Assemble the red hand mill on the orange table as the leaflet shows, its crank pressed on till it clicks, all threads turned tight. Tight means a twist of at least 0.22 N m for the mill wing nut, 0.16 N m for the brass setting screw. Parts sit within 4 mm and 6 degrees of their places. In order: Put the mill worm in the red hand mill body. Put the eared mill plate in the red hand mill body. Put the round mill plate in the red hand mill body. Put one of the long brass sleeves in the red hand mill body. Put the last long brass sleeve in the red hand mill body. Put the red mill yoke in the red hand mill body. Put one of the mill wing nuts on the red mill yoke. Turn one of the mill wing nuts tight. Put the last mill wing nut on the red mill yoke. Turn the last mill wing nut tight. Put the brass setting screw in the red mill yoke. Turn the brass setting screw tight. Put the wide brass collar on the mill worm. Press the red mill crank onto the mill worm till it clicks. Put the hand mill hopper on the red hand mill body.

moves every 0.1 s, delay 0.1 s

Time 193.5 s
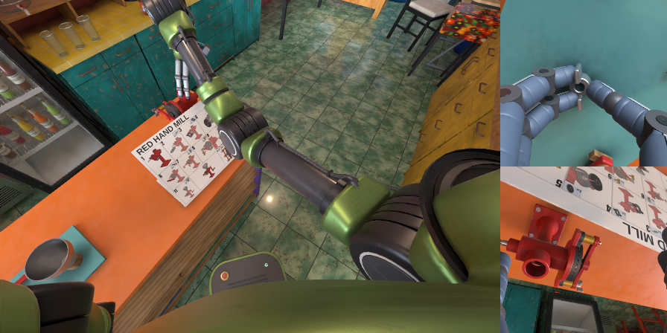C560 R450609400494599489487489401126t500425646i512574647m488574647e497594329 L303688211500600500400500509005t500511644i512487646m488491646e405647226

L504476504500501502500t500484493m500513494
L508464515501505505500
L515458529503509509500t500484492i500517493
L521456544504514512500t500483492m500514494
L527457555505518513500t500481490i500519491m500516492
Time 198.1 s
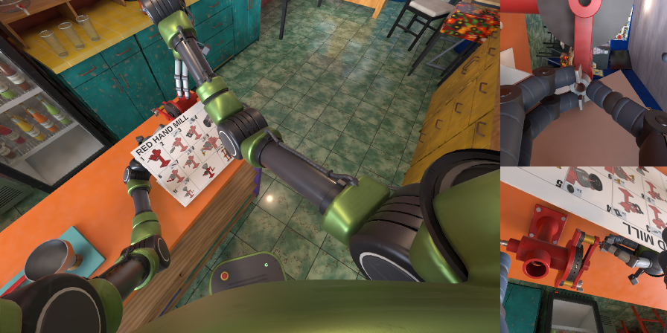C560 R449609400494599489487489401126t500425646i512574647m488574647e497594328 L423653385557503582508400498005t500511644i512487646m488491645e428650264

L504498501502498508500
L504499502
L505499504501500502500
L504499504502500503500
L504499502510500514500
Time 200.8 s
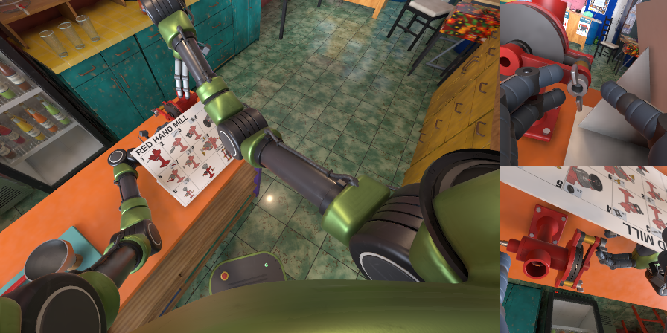C560 R449609400494599489487489401126t500425646i512574647m488574647e497594328 L425654387554499584582480447040t500527645i512470646m488470646e421645274

Lm500500501
Li500502500
hold
Lm500501500
Lm500501500
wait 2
L493512502495499495500
L485523506491498489500
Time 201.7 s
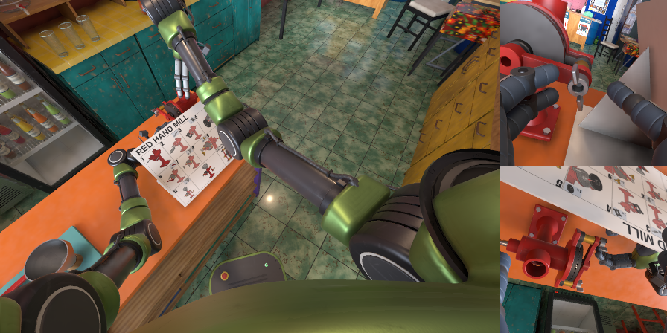C560 R449609400494599489487489401126t500425646i512574647m488574647e497594328 L424654387554499584582478447042t500530645i512471646m488471647e421644274

L478525510487497485500
L477517513486497484500
L480502513485497484500
L484489511485497484500
L493478504485496484500t500497500
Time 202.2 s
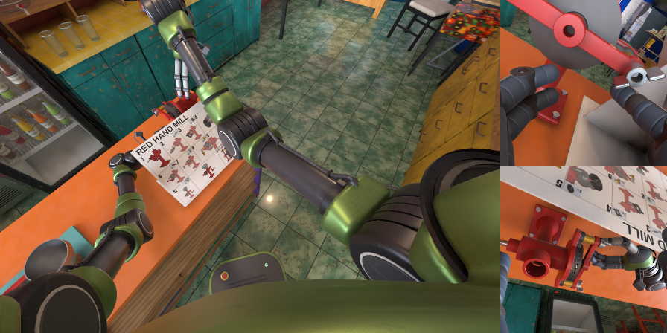C560 R449609400494599489487489401126t500425646i512574647m488574647e497594328 L416661392551505586576450458043t500530645i512471646m488471647e416639280

L503473497486497485500
L516477489490498489500
L524484484t500503500
L526499483t500504500
L523512485t500505500
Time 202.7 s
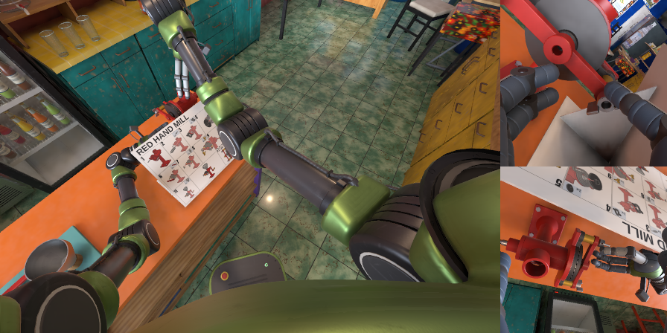C560 R450609400494599489487489401126t500425646i512574647m488574647e497594328 L420654389550510586569435468040t500528645i512471646m488471647e422646272

L513523491500500499500
L502527499
L490523507500500500500
L482513513t500499500
L480498515t500497500
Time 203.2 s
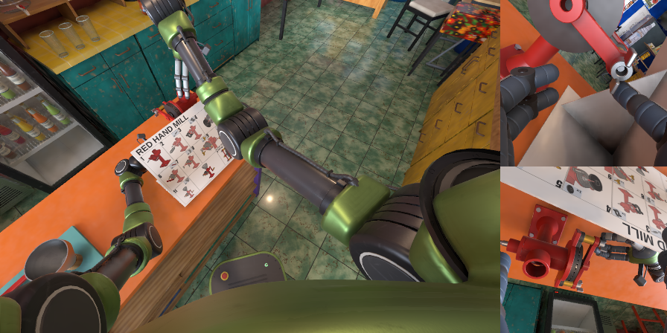C560 R449609400494599489487489401126t500425646i512574647m488574647e496594329 L420663389550509586568434467046t500534645i512471646m488471647e420644274

L482485513
L490473508t500496500
L500468501
L512472493t500501501
L522481486t500503501
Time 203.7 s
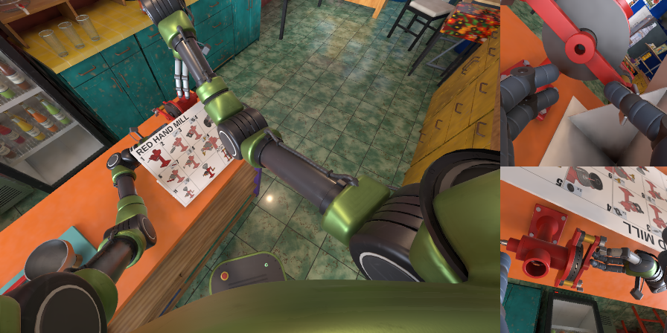C560 R450609400494599489487489401126t500425646i512574647m488574647e497594328 L416655391550509586568435468038t500526645i512471646m488471647e419643275

L525497484t500504501
L523510485t500505501
L514522491t500504501
L504527498t500503500
L491523507t500501500
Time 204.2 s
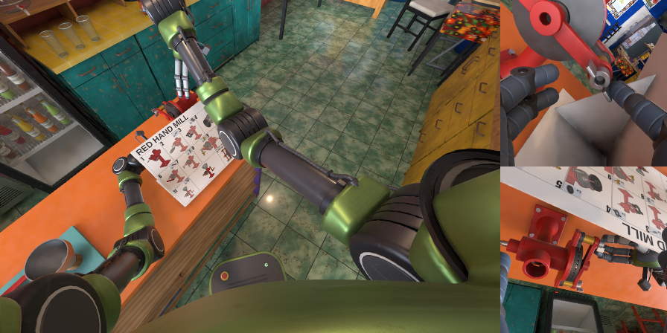C560 R449609400494599489487489401126t500425646i512574647m488574647e496594329 L422659387550509586568434468045t500533646i512471646m488471647e423647271

L483514513
L480499515t500497499
L482486513t500495499
L489473508t500495499
L499468501
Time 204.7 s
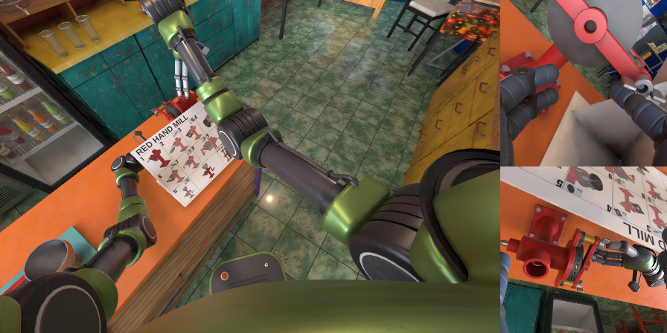C560 R449609400494599489487489401126t500425646i512574647m488574647e497594328 L416660392550509586568435468041t500528645i512471646m488471647e418641278

L512471493
L522480486t500503501
L525496484t500504501
L524510485t500505501
L515522491t500504501
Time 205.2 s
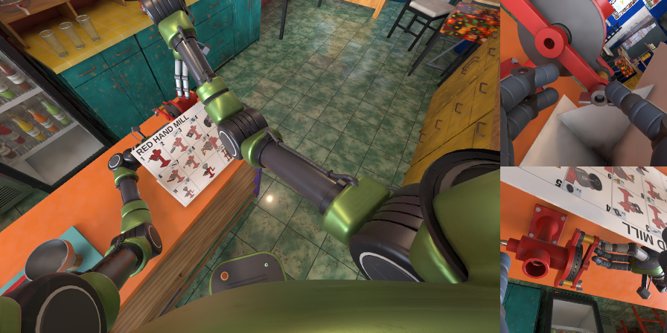C560 R450609400494599489487489401126t500425646i512574647m488574647e497594329 L421655388550509586568435468041t500529645i512471646m488471647e423646271

L505527498499500499500t500503500
L493524506497501494500t500501500
L485517512493501488500
L482503513491501483500t500497500
L484490512490501481500t500496500
